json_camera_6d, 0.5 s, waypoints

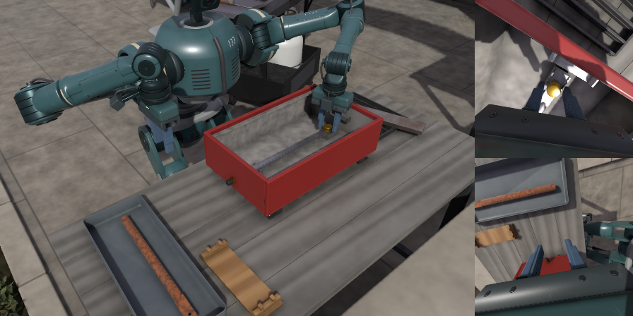R -175 -37 974, 2 78 62, -61 -48 63, 42. L 282 -101 1271, 1 78 63, 82 35 -45, 36. Base. Camera 799, -2 -78 -62
{"right": {"position": [-0.175, -0.037, 0.974], "rotation": [-0.790, 0.397, -0.467, -0.612, -0.482, 0.627], "gripper": 0.042}, "left": {"position": [0.282, -0.101, 1.271], "rotation": [0.566, -0.523, 0.637, 0.824, 0.348, -0.447], "gripper": 0.036}, "base": [0.000, 0.000, 0.000]}

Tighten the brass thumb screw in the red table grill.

{"right": {"position": [-0.175, -0.037, 0.973], "rotation": [-0.790, 0.397, -0.467, -0.612, -0.481, 0.627], "gripper": 0.042}, "left": {"position": [0.281, -0.101, 1.271], "rotation": [-0.468, -0.550, 0.691, 0.883, -0.301, 0.359], "gripper": 0.036}, "base": [0.000, 0.000, 0.000]}
